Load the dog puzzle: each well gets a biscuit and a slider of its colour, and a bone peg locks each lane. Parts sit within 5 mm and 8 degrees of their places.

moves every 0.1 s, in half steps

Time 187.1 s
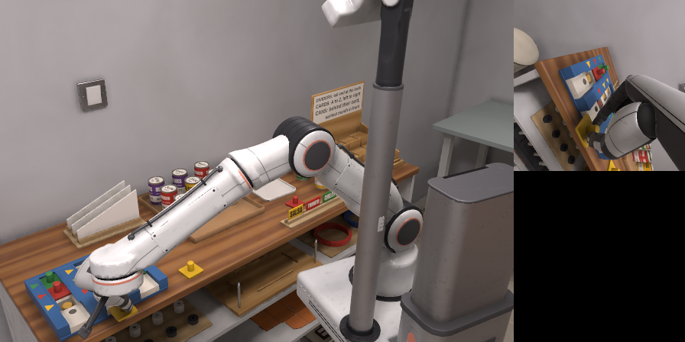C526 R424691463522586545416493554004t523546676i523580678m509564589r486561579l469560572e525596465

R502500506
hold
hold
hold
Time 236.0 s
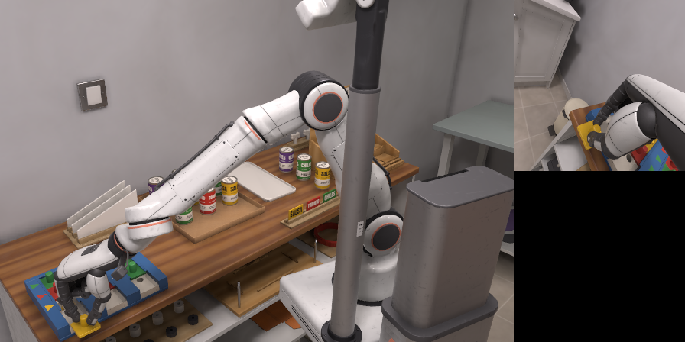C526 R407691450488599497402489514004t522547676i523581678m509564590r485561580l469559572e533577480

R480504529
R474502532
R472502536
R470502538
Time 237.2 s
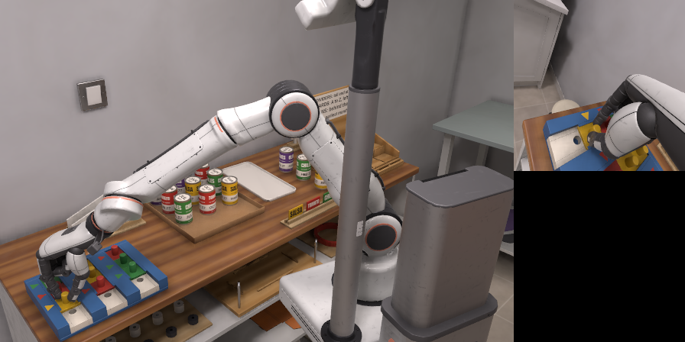C526 R389693472489599495401489513004t522547676i523581678m509564590r485561580l469559572e520583486

hold
hold
hold
R500496500t501508498i501493498
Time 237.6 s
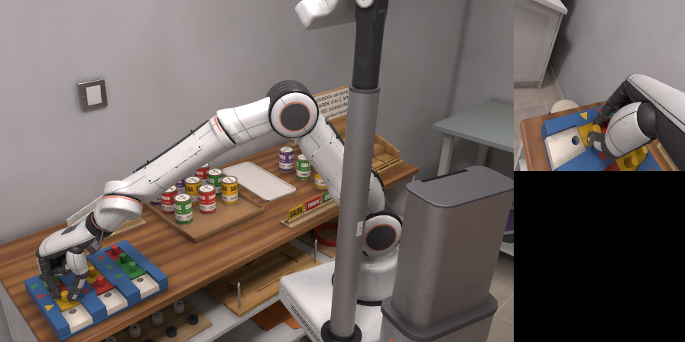C526 R389693472488599495401489513004t522547676i523581678m509564590r485561580l469559572e520583486

Rt500503499i500498499
Rt500499500i500501500
R502496500t500499500i500501500
R504492500t500498500i500502500
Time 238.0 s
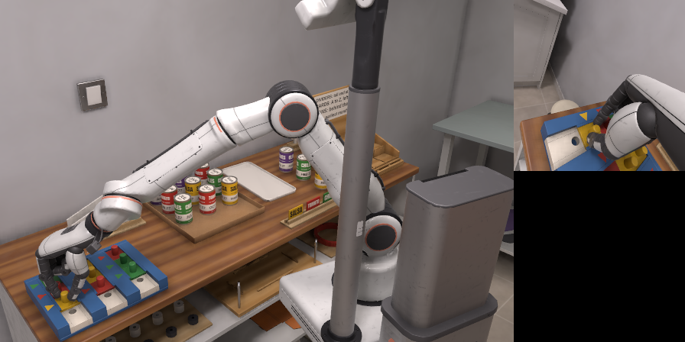C526 R388692472488599495401489513006t522545676i523582678m509564590r485561580l469559572e520583486

R506488502t500498500i499502500
R511482509t500495500i499507500m500499502r500499502l500499502
R517476519t500490500i499513500m500499507r500498506
R528468534t500488500i499515500m500499505r500498505l501497507
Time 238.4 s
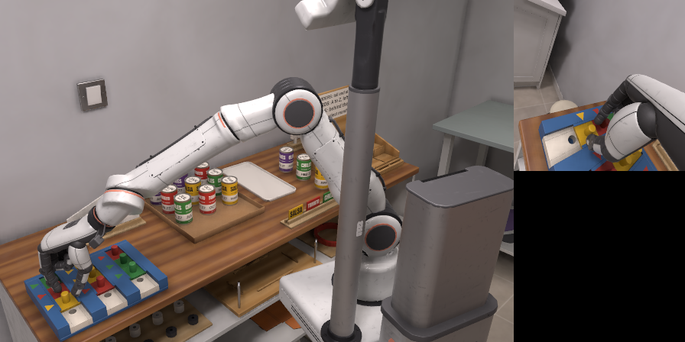C526 R390689474488599495402489513015t522539676i522589678m510563593r485559582l469558574e523581487

R541460551t500493500m499499510r500498509l501499504
R557458574l502497505
R570456594498498500500m500500507r500499507l501498504
R583460609r500500503l501498504
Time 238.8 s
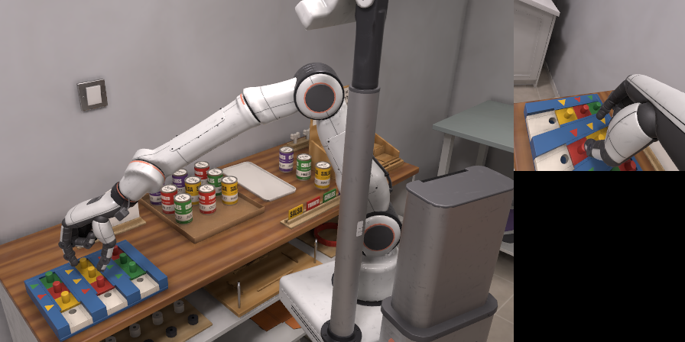C526 R399681486487599495402488513027t522532676i521600678m509561602r486557591l470555580e536575493

R590464622502502498500m500501503r500500502
R597468634506506496500r500500501l500501502
R597474634507510491500
R595480634511512489500l500501502
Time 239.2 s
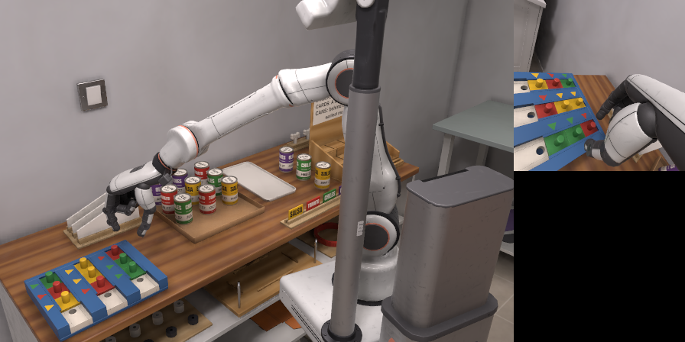C526 R421673517488599498402489516027t522532676i521600678m509562605r486557594l469555584e554569496

R593484634513512489500
R595486638513512489500
R595490640511512489500
R593492636513512487500
